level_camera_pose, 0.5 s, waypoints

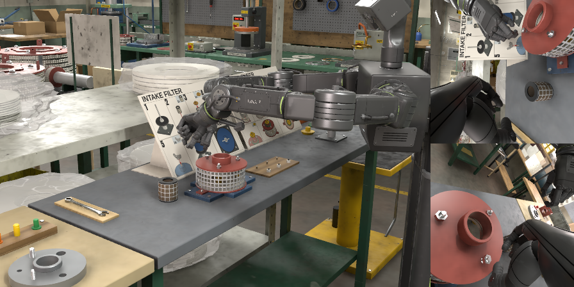R -27 497 1649, -19 98 3, -15 0 -99, 12, tips 14 22 91, 14 56 92, 5 36 62, -8 34 56, -18 33 50. L -83 432 1451, -55 82 -18, 32 0 -95, 11, tips 15 -23 90, 15 -56 92, 6 -37 62, -8 -34 56, -18 -33 50. Base. Camera 614, 0 28 96, 100 -1 0
R493624662481598503485500401012t500500500i500500500m500500500r500500500l500500500 L479608613445582482532500405011t500500500i500500500m500500500r500500500l500500500 B500500500

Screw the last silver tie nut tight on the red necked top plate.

R494631662481598503485500401012 Li499499500r500500499
